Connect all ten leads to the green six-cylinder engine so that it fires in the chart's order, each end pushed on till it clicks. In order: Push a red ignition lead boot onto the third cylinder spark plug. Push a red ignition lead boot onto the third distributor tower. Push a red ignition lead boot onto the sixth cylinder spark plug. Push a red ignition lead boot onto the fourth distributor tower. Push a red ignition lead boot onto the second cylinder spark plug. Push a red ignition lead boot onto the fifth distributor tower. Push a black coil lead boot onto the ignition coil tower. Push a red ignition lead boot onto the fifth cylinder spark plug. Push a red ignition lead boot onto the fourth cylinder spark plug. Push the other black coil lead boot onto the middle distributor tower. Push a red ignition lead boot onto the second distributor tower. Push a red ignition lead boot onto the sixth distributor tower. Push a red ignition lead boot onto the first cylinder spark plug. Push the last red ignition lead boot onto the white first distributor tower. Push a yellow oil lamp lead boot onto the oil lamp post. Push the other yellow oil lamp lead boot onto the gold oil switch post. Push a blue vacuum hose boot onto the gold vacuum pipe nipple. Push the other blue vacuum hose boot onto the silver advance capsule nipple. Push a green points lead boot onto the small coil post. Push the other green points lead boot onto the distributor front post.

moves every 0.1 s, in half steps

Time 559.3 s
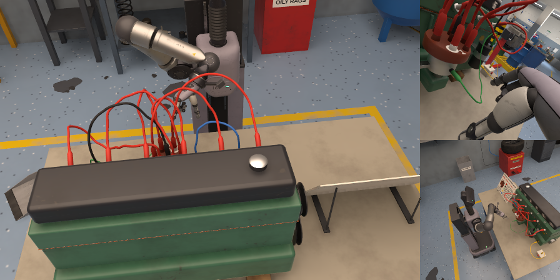C547 R473717485494590458413474457059t513489603i513586605m505536562r492534556e428664539

hold
hold
hold
hold
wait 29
done
